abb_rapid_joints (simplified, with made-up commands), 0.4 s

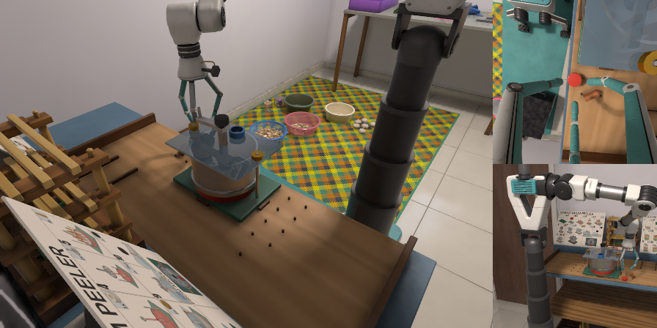R joints 16 86 -56 118 68 -55 59, 339 -466 106, -1 7 -100, 92 -39 -3, 52, tips 0 -33 199, 28 16 199, -28 16 200. Torso joints 538. Base. Camera 866 172 567, -60 -53 -60, -65 76 -2
MoveAbsJ [16.0,85.9,-56.4,117.9,68.3,-55.3,58.8], v10, fine, tool0;
g_MoveTo 52.3;
Set_thumb [0.0,-32.5,199.3];
Set_index [28.3,16.4,199.1];
Set_middle [-28.1,15.9,199.5];
Set_torso [537.6];
Set_base [0.0,0.0,0.0];

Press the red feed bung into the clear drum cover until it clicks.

MoveAbsJ [14.5,82.8,-57.6,114.7,65.0,-53.3,59.1], v80, fine, tool0;
Set_thumb [0.0,-32.6,199.3];
Set_index [28.4,16.6,199.1];
Set_middle [-28.5,16.4,198.8];
